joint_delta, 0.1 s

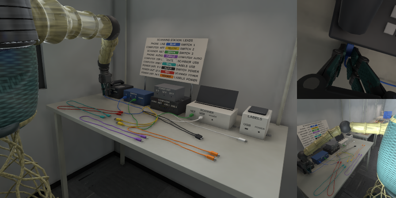R joints 96 -21 49 52 -60 -58 61, 800 362 822, 10 1 -99, 6 -100 -1, 13. Torso joints 684. Base. Camera -67 -806 1188, 73 62 -27, 66 -75 4

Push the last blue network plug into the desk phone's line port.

R492496500479503494487487 B500500500
